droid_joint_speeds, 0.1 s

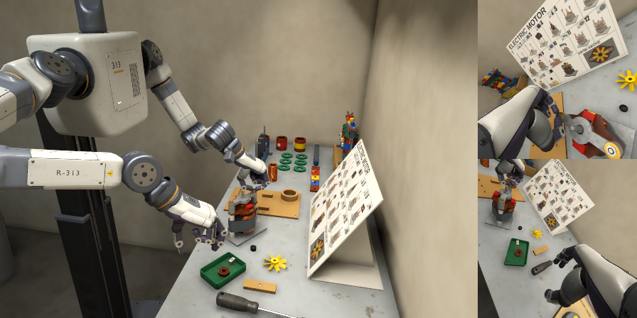R joints 40 82 -63 123 60 -41 19, 440 -306 195, -2 -2 -100, 87 50 -3, 54, tips 15 12 124, 24 82 126, 6 81 126, -10 40 66, -21 39 59. L joints 24 12 -49 108 -10 -103 64, 491 67 135, -2 6 -100, -94 -35 0, 0, tips 18 -35 106, 19 -56 108, 6 -43 73, -10 -40 65, -21 -39 59. Torso joints 905. Base. Camera 668 -846 644, -22 89 -39, 97 24 -1

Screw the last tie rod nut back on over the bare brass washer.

[0.01, 0.01, 0.00, -0.04, 0.07, 0.02, -0.07, 0.44, 0.000, 0.000, 0.000, 0.000, 0.000, 0.000, 0.000, 0.000, 0.000, 0.000, 0.000, 0.000, 0.000, 0.000, 0.000, 0.19, 0.71, -0.10, 0.24, 1.21, 1.18, -1.20, 1.00, 0.003, -0.014, -0.004, 0.000, 0.000, 0.000, 0.000, -0.003, -0.009, 0.000, -0.005, -0.013, 0.000, 0.000, 0.000, -0.008, 0.000, 0.000, 0.00]
